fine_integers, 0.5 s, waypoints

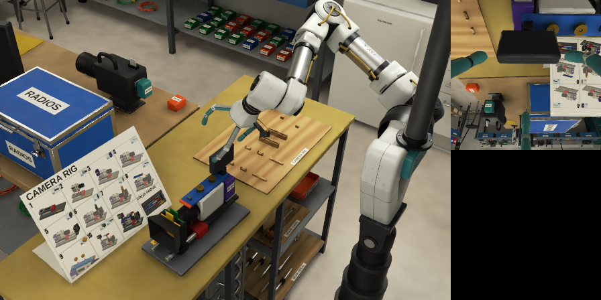R 499 117 293, 53 -3 -84, 46 85 27, 127, tips 0 -70 199, 61 35 200, -60 35 200. Base. Camera -245 1138 1300, 45 -63 -64, -81 -58 1
49866,11721,29258,7279,24822,1751,12721,0,-7013,19949,6100,3510,19957,-6023,3468,19965,0,0,0

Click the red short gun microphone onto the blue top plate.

50921,4494,31837,8323,25042,3736,13224,0,-7213,19949,6315,3624,19958,-6248,3583,19966,-17,15,1
